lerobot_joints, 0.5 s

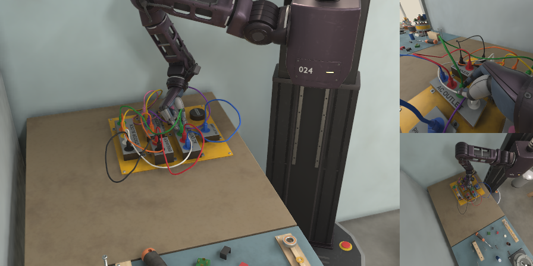R joints 156 69 95 130 -83 -72 -145, 171 -371 52, 40 50 -76, 77 -64 -2, 0, tips 16 31 105, 14 49 107, 5 38 53, -9 36 47, -18 35 43. Torso joints 641. Base. Camera 1349 -5 829, -81 -21 -55, -24 97 -1
{"j1.pos": 155.7, "j2.pos": 69.1, "j3.pos": 95.3, "j4.pos": 129.7, "j5.pos": -82.8, "j6.pos": -72.3, "j7.pos": -145.1, "grip.pos": 0, "thumb_x.pos": 16.2, "thumb_y.pos": 31.0, "thumb_z.pos": 104.9, "index_x.pos": 13.5, "index_y.pos": 48.6, "index_z.pos": 106.6, "middle_x.pos": 5.5, "middle_y.pos": 37.5, "middle_z.pos": 53.0, "ring_x.pos": -8.5, "ring_y.pos": 36.4, "ring_z.pos": 46.9, "little_x.pos": -18.5, "little_y.pos": 34.8, "little_z.pos": 42.7, "t1.pos": 641.3, "forward.pos": 0.0, "left.pos": 0.0, "turn_left.pos": 0.0}

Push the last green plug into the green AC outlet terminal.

{"j1.pos": 155.3, "j2.pos": 69.0, "j3.pos": 96.3, "j4.pos": 127.5, "j5.pos": -86.1, "j6.pos": -69.9, "j7.pos": -143.8, "grip.pos": 0, "thumb_x.pos": 17.1, "thumb_y.pos": 61.3, "thumb_z.pos": 89.9, "index_x.pos": 19.4, "index_y.pos": 16.2, "index_z.pos": 88.5, "middle_x.pos": 5.5, "middle_y.pos": 37.5, "middle_z.pos": 53.0, "ring_x.pos": -8.6, "ring_y.pos": 36.6, "ring_z.pos": 46.8, "little_x.pos": -18.2, "little_y.pos": 34.8, "little_z.pos": 42.7, "t1.pos": 640.9, "forward.pos": 0.1, "left.pos": 0.1, "turn_left.pos": 0.0}
